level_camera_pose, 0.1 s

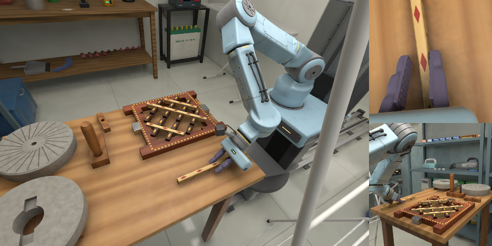R 121 471 331, -68 65 -34, -45 0 89, 23. Base. Camera 492, 4 68 73, 100 -6 0
R530618333432565466455500589023 B500500500

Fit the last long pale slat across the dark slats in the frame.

R530618333432565466455500589000
